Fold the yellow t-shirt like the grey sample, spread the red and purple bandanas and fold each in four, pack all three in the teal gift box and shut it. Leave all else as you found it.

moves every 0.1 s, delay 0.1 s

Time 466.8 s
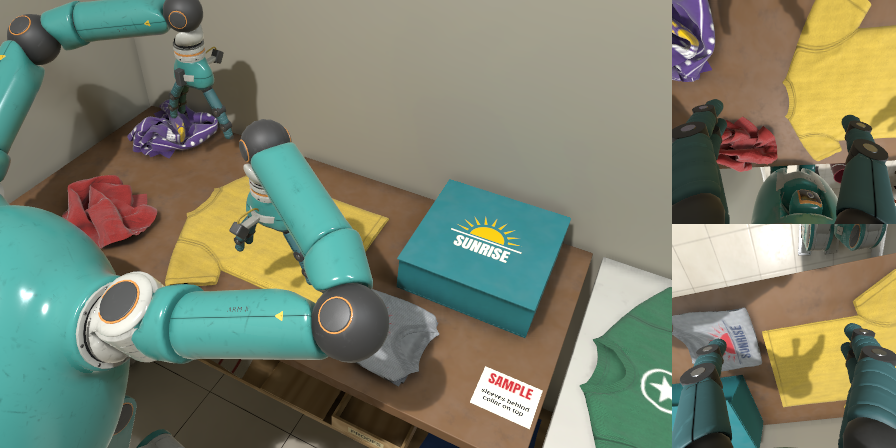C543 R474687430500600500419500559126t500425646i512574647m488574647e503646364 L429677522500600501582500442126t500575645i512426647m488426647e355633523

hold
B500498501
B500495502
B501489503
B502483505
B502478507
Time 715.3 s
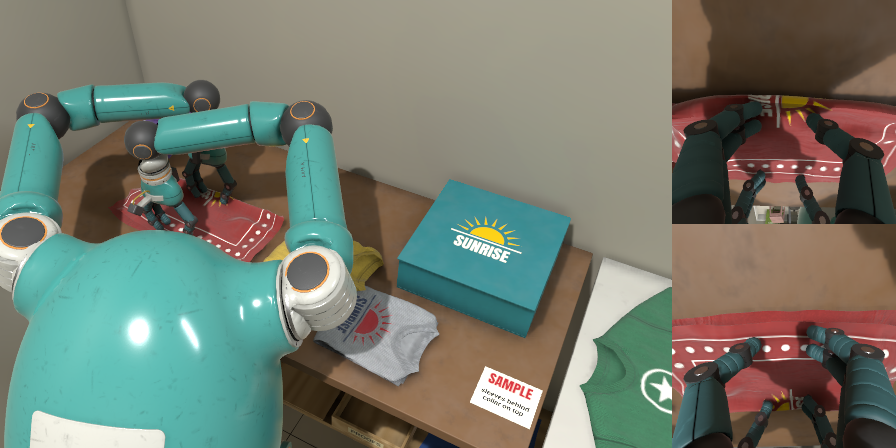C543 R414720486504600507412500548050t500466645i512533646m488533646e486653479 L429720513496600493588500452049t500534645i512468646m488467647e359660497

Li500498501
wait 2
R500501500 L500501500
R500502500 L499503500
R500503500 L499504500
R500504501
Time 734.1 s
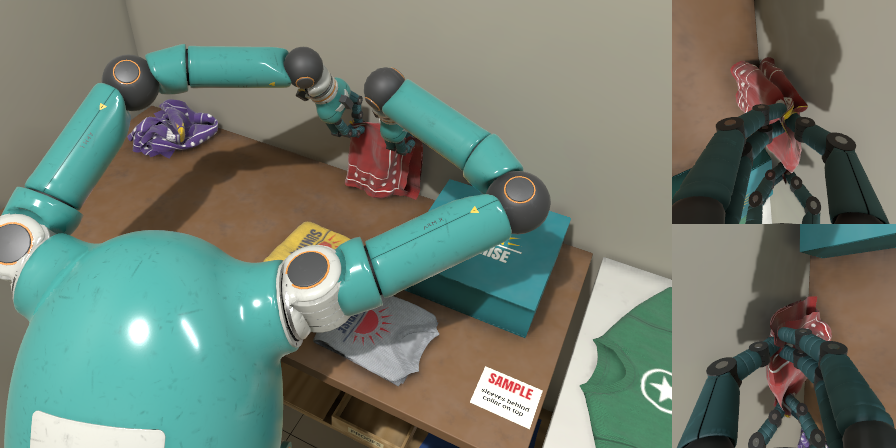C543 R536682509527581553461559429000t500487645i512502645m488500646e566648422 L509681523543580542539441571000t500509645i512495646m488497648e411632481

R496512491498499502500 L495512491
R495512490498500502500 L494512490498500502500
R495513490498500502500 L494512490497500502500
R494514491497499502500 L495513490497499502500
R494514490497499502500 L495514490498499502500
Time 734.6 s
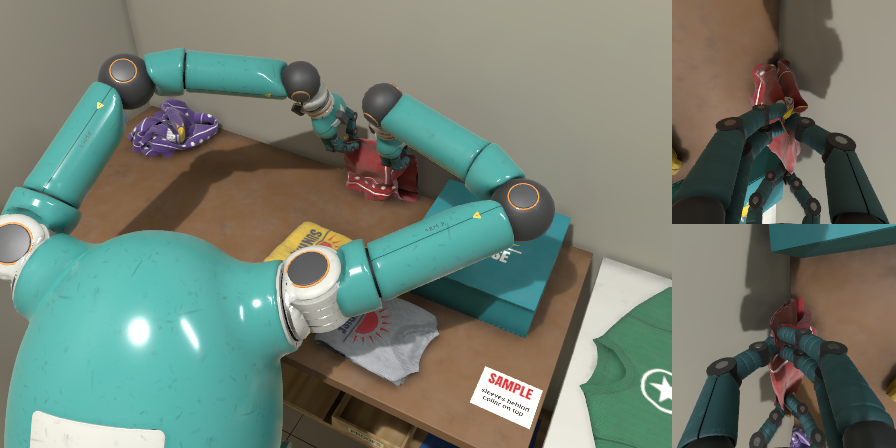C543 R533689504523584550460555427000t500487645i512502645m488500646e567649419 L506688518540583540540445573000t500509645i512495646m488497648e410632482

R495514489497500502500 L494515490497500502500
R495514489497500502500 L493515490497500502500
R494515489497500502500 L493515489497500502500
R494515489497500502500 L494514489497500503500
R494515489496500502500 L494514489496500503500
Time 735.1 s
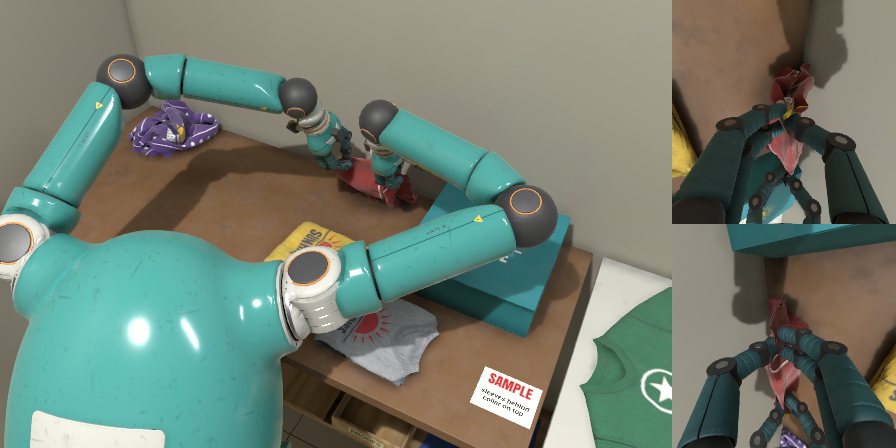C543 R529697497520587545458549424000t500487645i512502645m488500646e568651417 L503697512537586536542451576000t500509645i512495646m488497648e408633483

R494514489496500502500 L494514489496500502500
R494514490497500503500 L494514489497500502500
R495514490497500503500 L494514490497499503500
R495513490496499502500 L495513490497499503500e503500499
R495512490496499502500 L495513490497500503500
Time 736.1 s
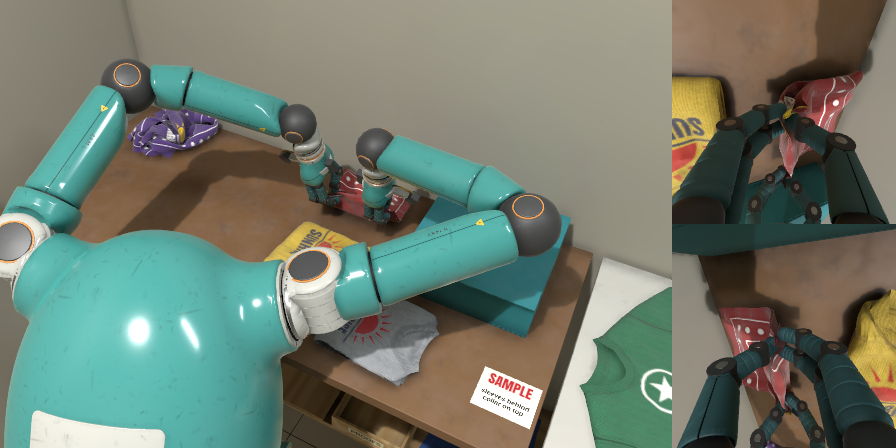C543 R523711486511593534455535418000t500487645i512502645m488500646e569652414 L497711501527593525545465582000t500509645i512495646m488497648e409636484

R496508492497500502500 L496509492498500502500
R496508493497500502500 L496508493497500502500
R496507494497500502500 L496507494497500502500
R497506494497500501500 L497506494498500501500
R497505494498500501500 L497505494498500501500
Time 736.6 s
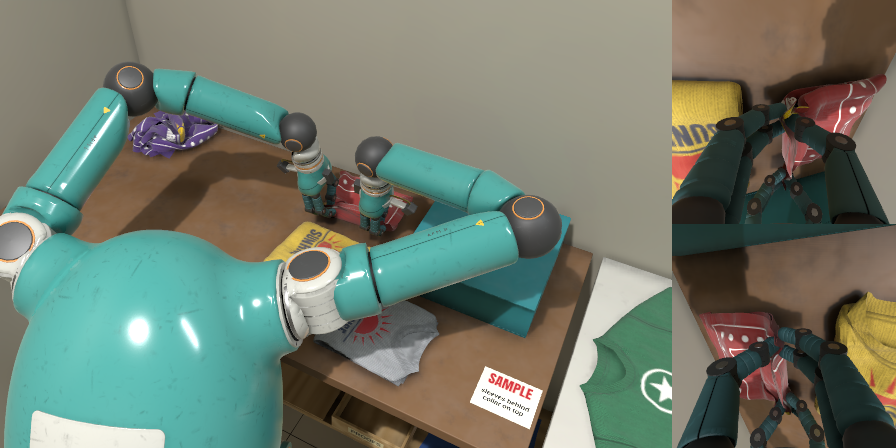C543 R521716482508595529454529416000t500487645i512502645m488500646e569653414 L495716497523595520546471584000t500509645i512495646m488497648e410638485

R497505494498500501500 L497505495498500501500
R497504495 L497504495498500501500
R498504496499500501500 L497504495
R499502498 L498502497499500501500
hold
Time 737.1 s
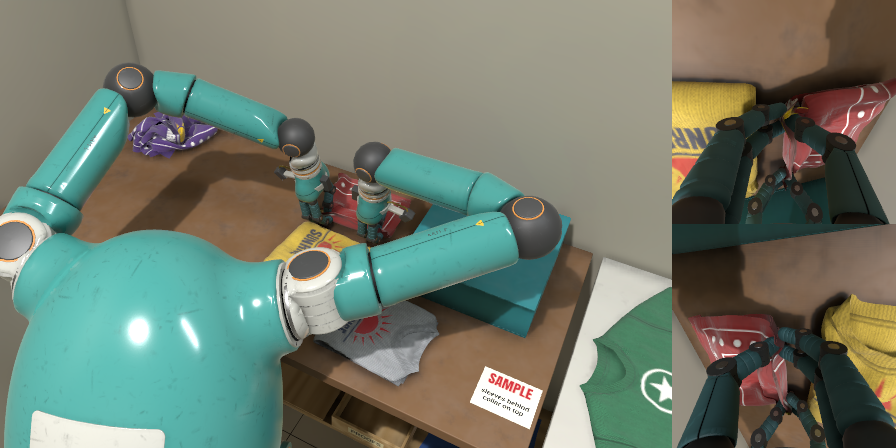C543 R520718480506596526453526416000t500487645i512502645m488500646e569653413 L493718494522596518547474585000t500509645i512495646m488497648e409638486

hold
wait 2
R500500500499499500500t500509496i500495497m500493496 Lt500489495i500504498m500510495
R500499499t500500499i500507500m500506499 Lt500500498i500494500m500497498
R500499500498500501500t500490500i500519501m500520500 L501499501499500500500t500513500i500484501m500483499
R500498500498500501500t500486501i500522501m500522500 L501498501498500500500t500518500i500481501m500479499
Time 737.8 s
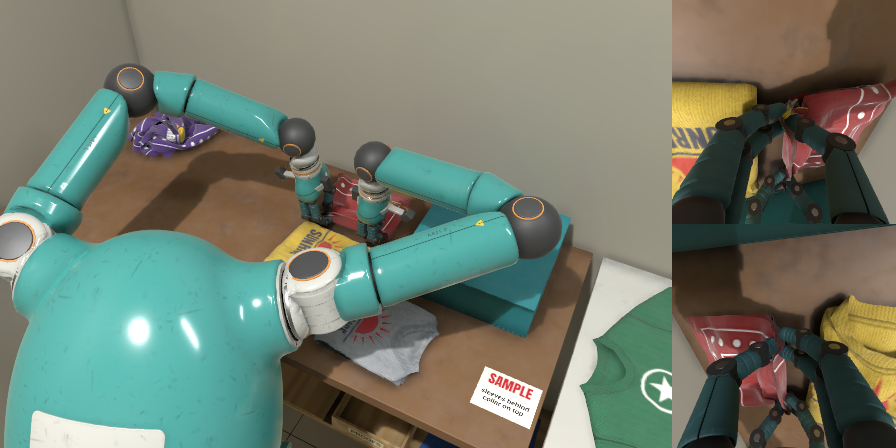C543 R520718479506597525454525415000t500488644i512503645m488502646e569653413 L493718494521596517547475585000t500509645i512494646m488496647e409639486

R500498500498500501500t500487501i500518501m500520501 L500499500498500501500t500516501i500485501m500481500
R500498500498500501500m500511501 L500498500498500501500t500508500m500490500
R500498501498500501500t500498500i500504500m500505500 L500498500498500501500i500497500
R500498500498500501500i500501500 L500498500497500502500
R499497499497500502500 L500497499497500502500
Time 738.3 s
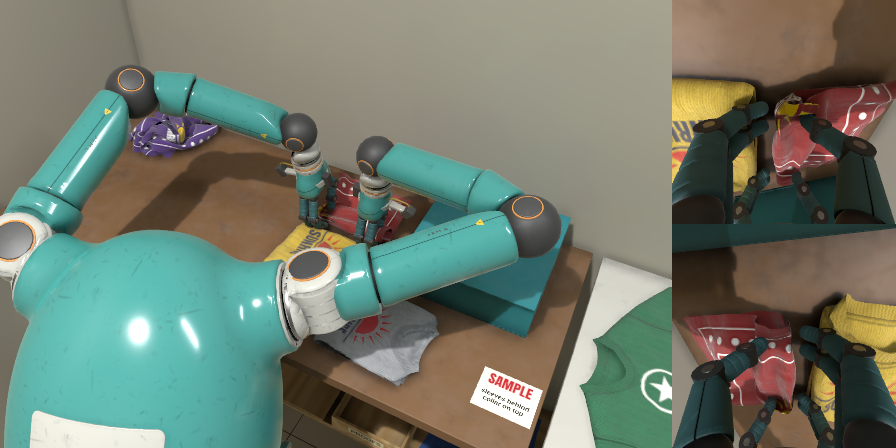C543 R520717479504598521453521414035t500473645i512526647m488525647e569653414 L493717494520597514547478586035t500527645i512475647m488475647e409640486

R499496498496500502500 L499496498497500502500
R498496497496500502500 L498496497496500502500
R498496497496500502500 L498496497496500502500
R498496496497500502500 L498495496497500502500
R498496495497500502500 L497495495497500502500
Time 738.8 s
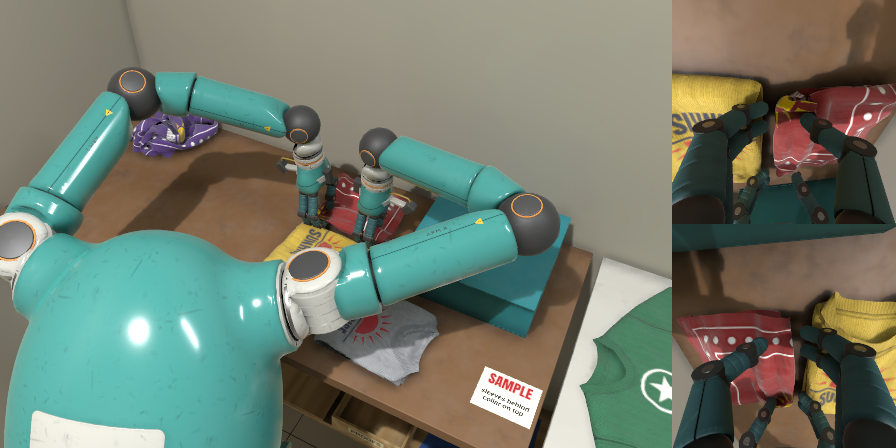C543 R519715478500599515453513413035t500473645i512526647m488526646e569653415 L492715493516598507548486587035t500527645i512475647m488475647e410641486

R497496494497500501500 L497496494497500501500
R496497493498500501500 L496497494498500501500
R495497491 L495497492498500501500
R495497490499500501500 L495497490
R495497490498500501500 L495497490499500501500
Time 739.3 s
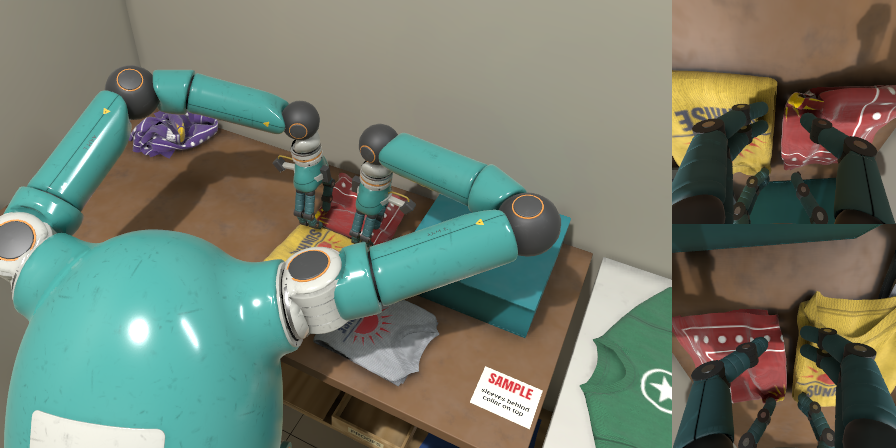C543 R517713474498599511452509413035t500473645i512526647m488526646e569652414 L490713489514599502548491587035t500527645i512475647m488475647e409640486

R495496491 L495496491
R495494493 L495494492
R496492494 L495492493
R496490495 L495490495
R495487495 L495488496499500499500
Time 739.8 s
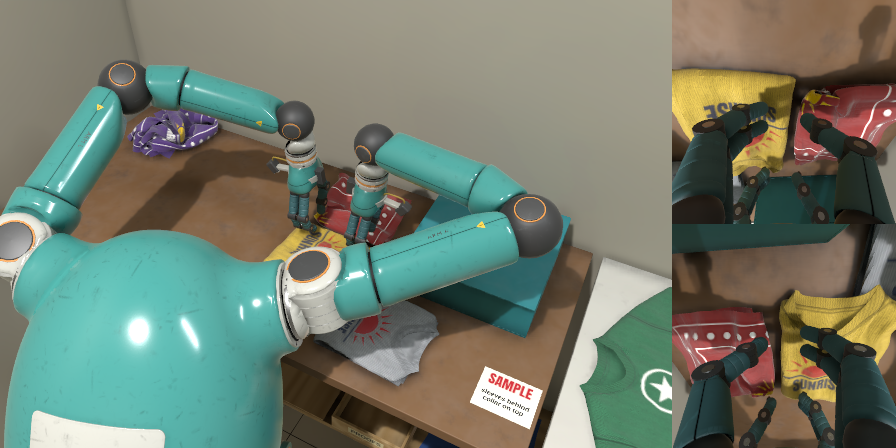C543 R514710470497600509452507412035t500473645i512526647m488526646e569652413 L488710484513599501548492587035t500527645i512475647m488475647e407637486

R494485496 L494485496
R494483497 L494482497499500499500
R494481497 L494481498499500499500
R494481498 L494481499499500498500e490490498
R497488499 L496488499e494491497
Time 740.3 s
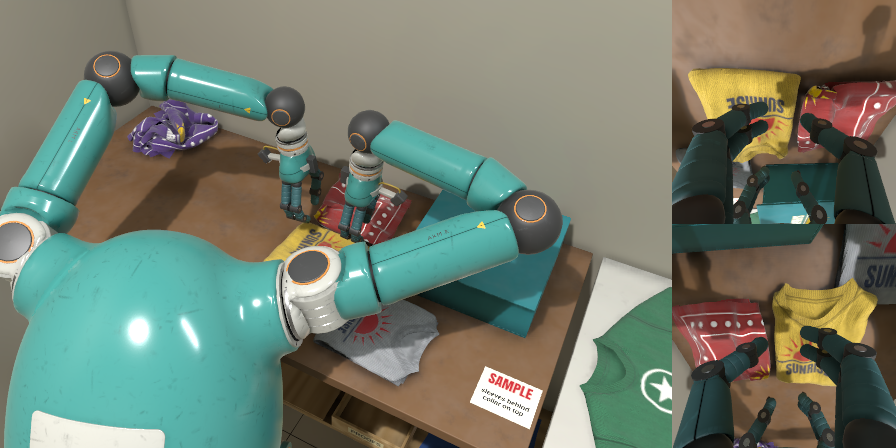C543 R511702468497600509452507412035t500473645i512526647m488526646e569650413 L485702482515599500548493588035t500527645i512475647m488475647e402633486

Le499497499
hold
hold
hold
hold
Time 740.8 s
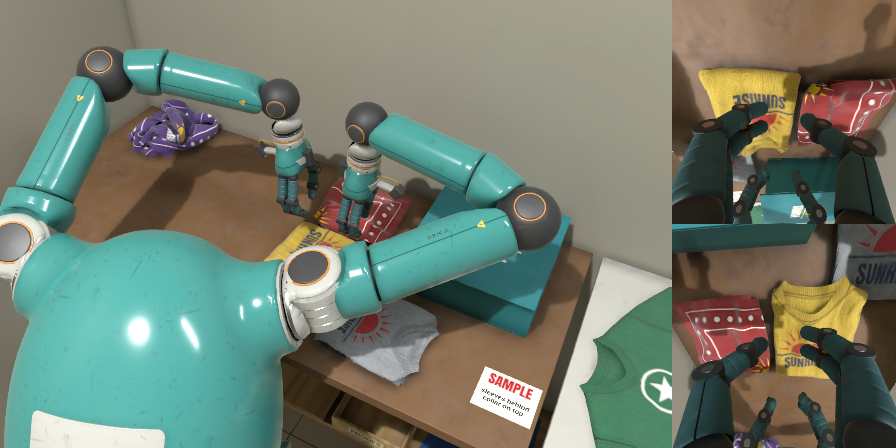C543 R510699467497600509452507412035t500473645i512526647m488526646e568649414 L484699482516599500548493588035t500527645i512475647m488475647e400630485

L494498504500498500500t500502500i500497500m500497500
L487497508500497501500
L483496510500496501500i500498500m500498500
L482496511501495501500
L480496513501494501500
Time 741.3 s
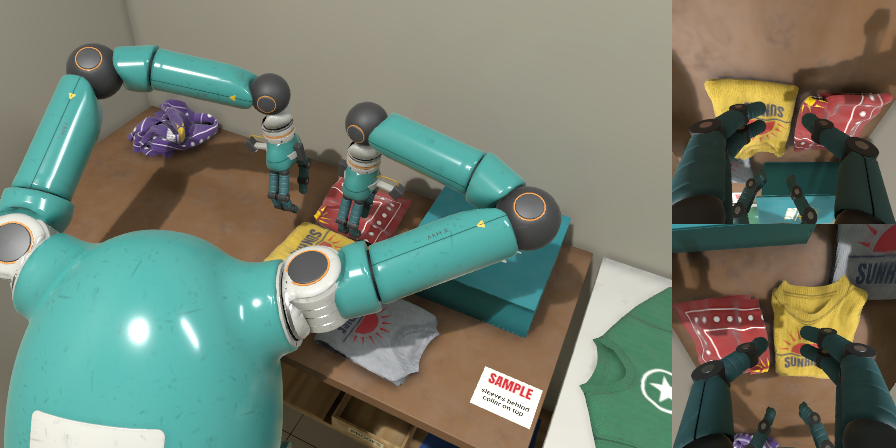C543 R510699467497600509452507412035t500473645i512526647m488526646e568649414 L478697486515599500543493590040t500529645i512472647m488472647e396630486

L478496514500494501500
L477496515500494501500
L476496517501493501500
L474496517501493502500
L473496518501493502500
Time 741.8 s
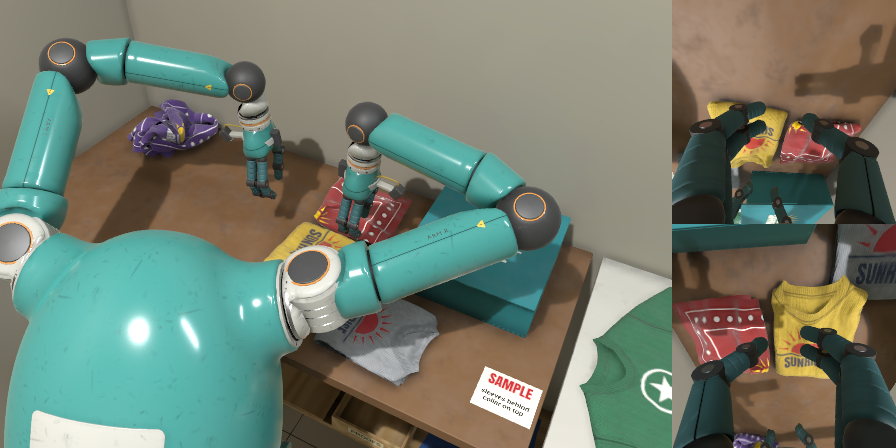C543 R510699467497600509452507412035t500473645i512526647m488526646e568649414 L465695494513599504532492594040t500529645i512472647m488472647e384628487

L472497520501492502500
L471498521500492501500e477497498
L471498521500492501500e478497497
L470498521501491502500e478500498
L469499522501491502500e478502499
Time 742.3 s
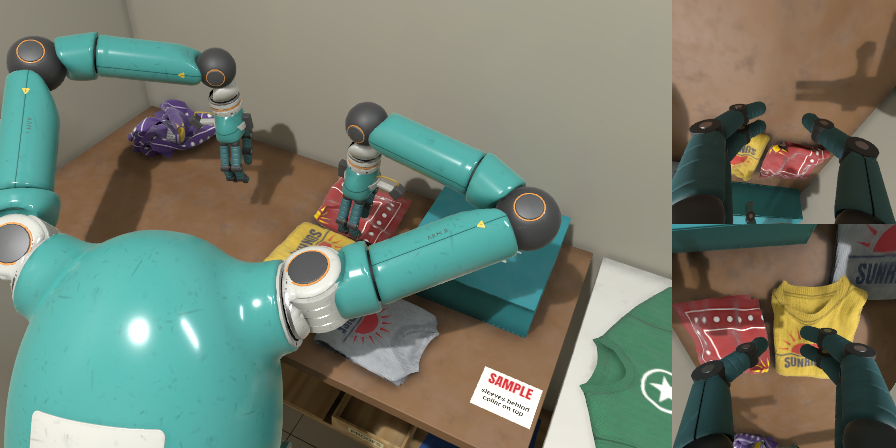C543 R510699467497600509452507412035t500473645i512526647m488526646e568649414 L449694505510599506517492598040t500529645i512472647m488472647e372627486

L470500522501491501500
L470501523501491501500
L470502523501492501500
L470503524501492501500
L471503523501491501500
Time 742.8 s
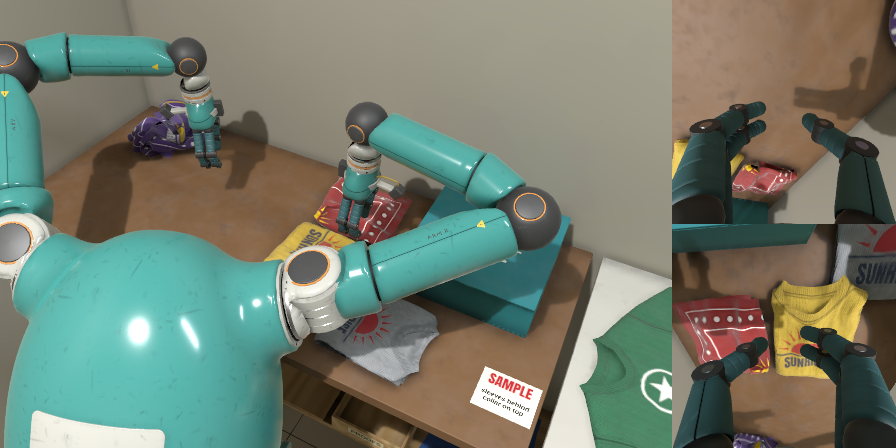C543 R510699467497600509452507412035t500473645i512526647m488526646e568649414 L432694518507599509501491600040t500529645i512472647m488472647e359629485

L472503523502491500500
L473504523502492500500
L474505523501492501500e489503497
Re499497499 L475505522501492501500
L477504521501493501500
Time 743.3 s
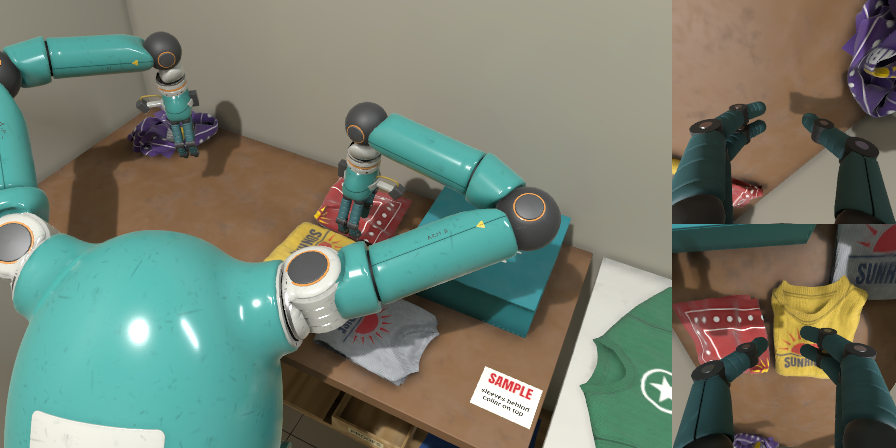C543 R510699467497600509452507412035t500473645i512526647m488526646e568649414 L417696530504599512485488598040t500529645i512472647m488472647e351632484

L478505520501493500500
L479506519501493500500
L480506518501494501500
R500500500 L482506516501495501500
L484505515501495500500
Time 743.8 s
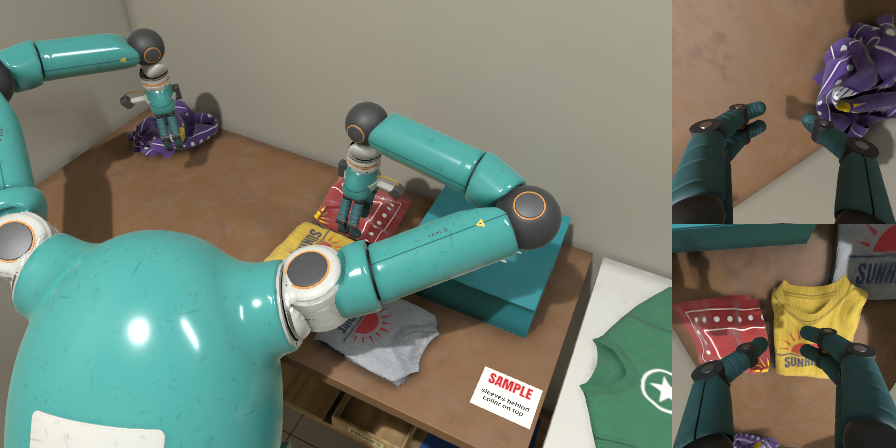C543 R510699467497600509452507412035t500473645i512526647m488526646e568649414 L405699541502599514473487595040t500529645i512472647m488472647e347634484

L486504514501495500500
L488504512501496500500
L493503507
hold
hold
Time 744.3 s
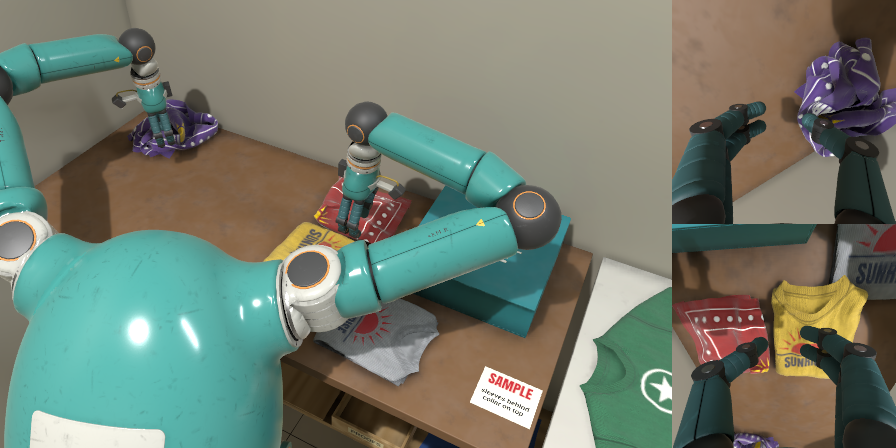C543 R510699467497600509452507412035t500473645i512526647m488526646e568649414 L399701546501599515467486593040t500529645i512472647m488472647e345637485

hold
L498501504500502501500t500501500i500499500m500499500
L495502507499505501500
L494503509498507500500
L493504510498508500500
L492505511498510501500
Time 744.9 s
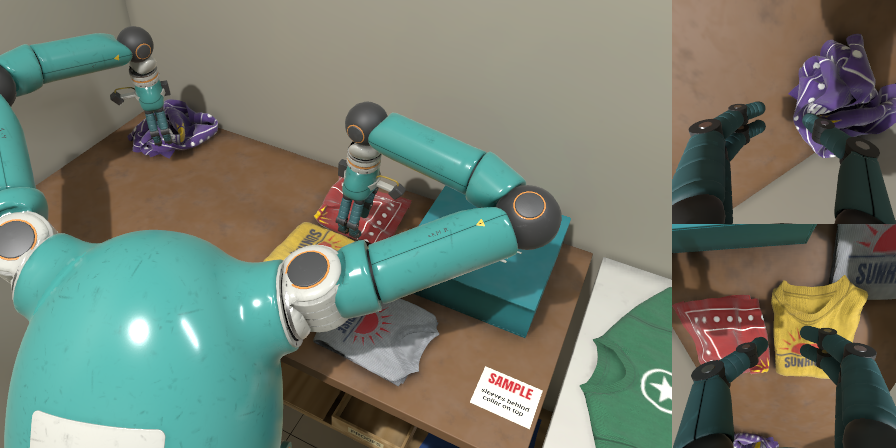C543 R510699467497600509452507412035t500473645i512526647m488526646e568649414 L397702549501599514475487596041t500530645i512471647m488471647e346638486

L492505512497511501500
L493506512497511501500
L493508511498511501500
L493509509498512500500
L495509507497512500500
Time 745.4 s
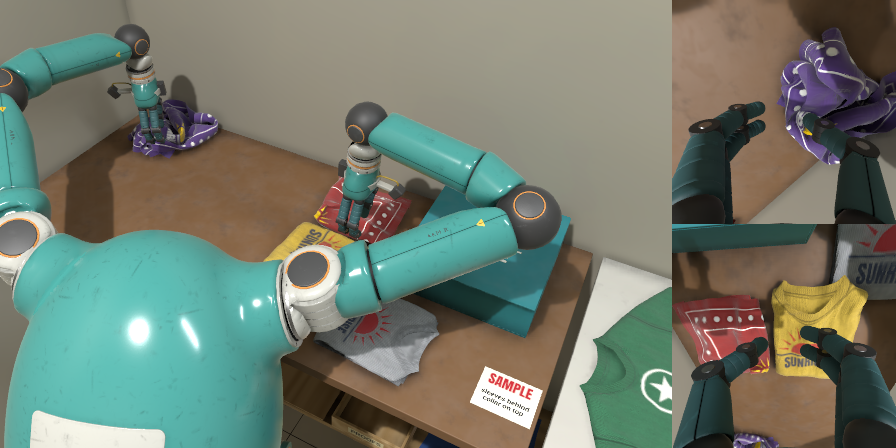C543 R510699467497600509452507412035t500473645i512526647m488526646e568649414 L392706555502600508495492600041t500530645i512471647m488471647e348643489

L497509505498509501500
L498510504499506501500
L498511503
L499512501
L499512501500500500500
